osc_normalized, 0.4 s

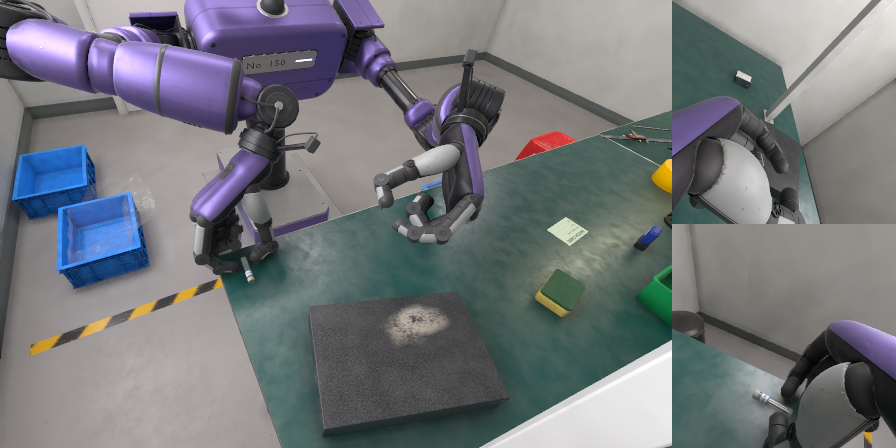R 858 -347 2, 37 2 -93, 8 -100 1, 12, tips 30 55 195, 30 109 197, 11 76 129, -17 71 115, -37 68 104. L 1006 -115 192, -9 -94 -33, -97 1 24, 11, tips 30 -56 196, 32 -109 198, 9 -76 130, -17 -70 116, -37 -68 105. Camera 1315 -426 590, -59 39 -71, 47 88 9

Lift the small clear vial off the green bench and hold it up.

[0.000, 0.000, 0.000, 0.000, 0.000, 0.000, 1.00, 0.008, 0.100, -0.030, 0.017, -0.098, -0.036, 0.001, -0.005, -0.056, 0.001, 0.002, -0.043, 0.006, 0.008, -0.038, 0.000, 0.000, 0.000, 0.000, 0.000, 0.000, 0.87, 0.000, 0.000, 0.000, 0.000, 0.000, 0.000, 0.000, 0.000, 0.000, 0.000, 0.000, 0.000, 0.000, 0.000, 0.000]
